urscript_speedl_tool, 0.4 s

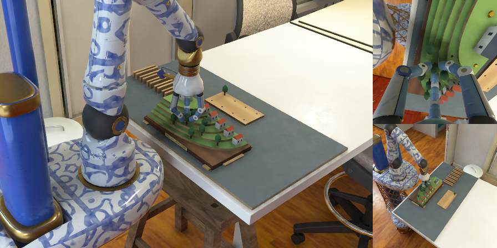R 32 784 1220, 1 100 3, 86 -2 51, 16, tips 0 -16 146, 15 9 147, -14 8 147. Base. Camera 864, 2 55 83, 100 -4 0

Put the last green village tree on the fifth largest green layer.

speedl(in_tool([0.001, 0.000, -0.016, 0.00, 0.00, 0.00]), a=5)
rq_move(195)
set_thumb([0.000, -0.023, 0.000])
set_index([0.019, 0.010, 0.000])
set_middle([-0.020, 0.011, 0.000])
set_base([0.000, 0.000, 0.000])
